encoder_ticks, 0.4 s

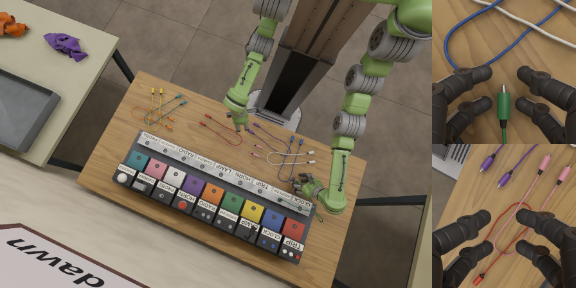R joints -1 -44 77 79 78 -158 44, 360 -152 167, -8 15 -98, 87 50 1, 24, tips 18 -20 146, 18 20 147, -18 20 147, -18 -20 147. L joints 13 14 29 39 69 -134 1, 474 206 24, -30 -40 -87, -80 60 0, 24, tips 18 20 146, 18 -20 146, -18 -20 146, -18 20 146. Torso joints 789. Base. Camera 750 -108 1237, -23 -10 -97, -40 92 0
2033,1546,2924,2949,2940,255,2547,24,18,-20,146,18,20,147,-18,20,147,-18,-20,147,2198,2211,2380,2495,2836,523,2060,24,18,20,146,18,-20,146,-18,-20,146,-18,20,146,789,0,0,2048

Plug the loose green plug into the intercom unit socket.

2033,1548,2926,2946,2941,254,2548,24,18,-20,146,18,20,147,-18,20,147,-18,-20,147,2199,2212,2376,2495,2835,526,2055,9,18,13,146,18,-12,146,-18,-14,146,-18,15,146,789,0,0,2048
